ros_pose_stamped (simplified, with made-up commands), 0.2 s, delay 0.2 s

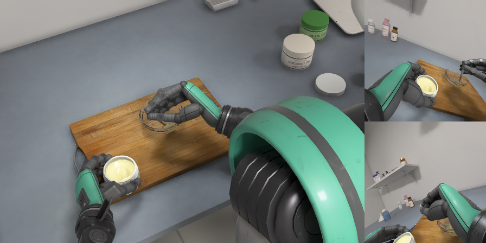R 455 220 900, 29 93 -24, 85 -13 51, 0, tips 15 39 124, 20 51 125, 3 50 125, -12 46 121, -28 49 109. L 412 317 813, 43 -75 -50, -89 -43 -12, 65, tips 15 -5 124, 21 -85 125, 4 -86 126, -12 -83 122, -27 -82 109. Camera -143 425 1570, 61 -27 -75, -45 -89 -3
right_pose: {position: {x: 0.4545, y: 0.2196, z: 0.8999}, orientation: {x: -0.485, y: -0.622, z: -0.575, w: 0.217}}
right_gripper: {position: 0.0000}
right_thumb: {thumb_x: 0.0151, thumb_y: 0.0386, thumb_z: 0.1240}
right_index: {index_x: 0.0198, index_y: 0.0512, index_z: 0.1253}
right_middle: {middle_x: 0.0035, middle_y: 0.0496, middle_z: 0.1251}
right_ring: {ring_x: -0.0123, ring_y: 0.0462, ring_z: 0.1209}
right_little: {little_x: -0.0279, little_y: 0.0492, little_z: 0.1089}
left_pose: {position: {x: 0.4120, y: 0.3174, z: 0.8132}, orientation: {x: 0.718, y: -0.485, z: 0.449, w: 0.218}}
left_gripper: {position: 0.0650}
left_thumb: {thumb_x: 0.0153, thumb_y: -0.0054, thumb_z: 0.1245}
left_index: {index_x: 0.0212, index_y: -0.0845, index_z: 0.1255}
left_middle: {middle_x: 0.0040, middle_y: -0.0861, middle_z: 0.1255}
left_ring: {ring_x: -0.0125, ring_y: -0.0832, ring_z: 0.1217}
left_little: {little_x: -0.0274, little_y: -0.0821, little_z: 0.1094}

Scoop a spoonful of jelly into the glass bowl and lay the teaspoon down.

right_pose: {position: {x: 0.4449, y: 0.2222, z: 0.9106}, orientation: {x: -0.485, y: -0.622, z: -0.575, w: 0.217}}
right_gripper: {position: 0.0001}
right_thumb: {thumb_x: 0.0168, thumb_y: 0.0561, thumb_z: 0.1174}
right_index: {index_x: 0.0195, index_y: 0.0377, index_z: 0.1194}
right_middle: {middle_x: 0.0041, middle_y: 0.0460, middle_z: 0.1232}
right_ring: {ring_x: -0.0125, ring_y: 0.0452, ring_z: 0.1204}
right_little: {little_x: -0.0278, little_y: 0.0492, little_z: 0.1089}
left_pose: {position: {x: 0.4119, y: 0.3174, z: 0.8133}, orientation: {x: 0.718, y: -0.485, z: 0.449, w: 0.218}}
left_gripper: {position: 0.0504}
left_thumb: {thumb_x: 0.0153, thumb_y: -0.0148, thumb_z: 0.1245}
left_index: {index_x: 0.0210, index_y: -0.0801, index_z: 0.1255}
left_middle: {middle_x: 0.0041, middle_y: -0.0852, middle_z: 0.1254}
left_ring: {ring_x: -0.0124, ring_y: -0.0813, ring_z: 0.1216}
left_little: {little_x: -0.0274, little_y: -0.0822, little_z: 0.1094}
